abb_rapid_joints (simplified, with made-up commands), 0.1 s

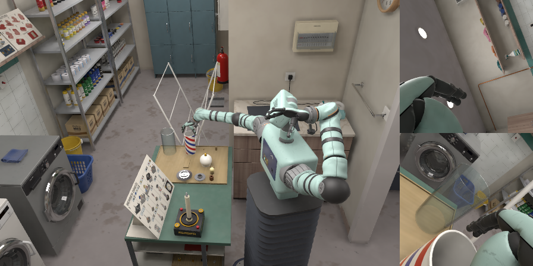R joints 10 65 5 50 77 -57 15, 382 -745 1044, 0 0 -100, 82 -57 0, 81, tips 13 -12 102, 18 90 104, 3 92 104. L joints 159 93 -53 126 138 -133 53, 154 255 1711, 81 55 -21, -58 69 -44, 81, tips 13 10 103, 18 -89 104, 3 -90 105. Torso joints 447. Base. Camera 548 1127 2340, -11 -81 -57, -98 17 -6
T_ROB_R: MoveAbsJ [10.5,65.4,5.3,49.6,76.8,-57.0,14.8], v10, fine, tool0;
T_ROB_R: g_MoveTo 80.6;
T_ROB_R: Set_thumb [12.6,-12.5,102.4];
T_ROB_R: Set_index [17.7,89.5,104.1];
T_ROB_R: Set_middle [3.4,92.0,104.2];
T_ROB_L: MoveAbsJ [159.1,92.8,-53.5,126.0,138.3,-132.6,52.7], v10, fine, tool0;
T_ROB_L: g_MoveTo 80.6;
T_ROB_L: Set_thumb [12.8,10.4,103.3];
T_ROB_L: Set_index [17.8,-89.1,104.2];
T_ROB_L: Set_middle [3.4,-89.6,105.2];
Set_torso [446.7];
Set_base [0.0,0.0,0.0];

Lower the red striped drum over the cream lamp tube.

T_ROB_R: MoveAbsJ [11.2,64.1,4.8,47.6,76.0,-55.2,12.9], v100, fine, tool0;
T_ROB_R: Set_thumb [12.6,-12.6,102.3];
T_ROB_R: Set_index [17.8,91.0,103.4];
T_ROB_R: Set_middle [3.4,91.8,105.0];
T_ROB_L: Set_thumb [12.7,10.3,103.3];
T_ROB_L: Set_index [17.8,-89.0,104.3];
Set_base [0.1,0.1,0.0];
